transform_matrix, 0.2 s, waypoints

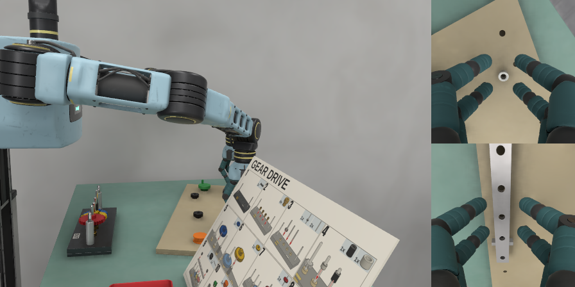R 550 -31 74, 0 0 -100, -96 29 0, 34, tips 19 -25 132, 19 25 131, -19 25 131, -19 -25 131. L 624 284 68, 11 13 -99, 74 -67 0, 23, tips 19 20 131, 19 -20 131, -19 -20 131, -19 20 131. Base. Camera 241 -950 424, 24 96 -17, 97 -23 3
right matrix: -0.292 -0.956 -0.002 0.550 -0.956 0.292 0.000 -0.031 0.000 0.002 -1.000 0.074; gripper: 0.034; thumb: 0.019 -0.025 0.132; index: 0.019 0.025 0.131; middle: -0.019 0.025 0.131; ring: -0.019 -0.025 0.131
left matrix: 0.665 0.738 0.111 0.624 0.727 -0.675 0.128 0.284 0.169 -0.004 -0.986 0.068; gripper: 0.023; thumb: 0.019 0.020 0.131; index: 0.019 -0.020 0.131; middle: -0.019 -0.020 0.131; ring: -0.019 0.020 0.131
base: 0.000 0.000 0.000

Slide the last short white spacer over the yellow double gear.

right matrix: -0.290 -0.957 -0.004 0.550 -0.957 0.291 -0.004 -0.031 0.005 0.003 -1.000 0.073
left matrix: 0.665 0.738 0.114 0.625 0.728 -0.675 0.122 0.284 0.167 0.002 -0.986 0.038; gripper: 0.024; index: 0.019 -0.021 0.132; ring: -0.019 0.019 0.131
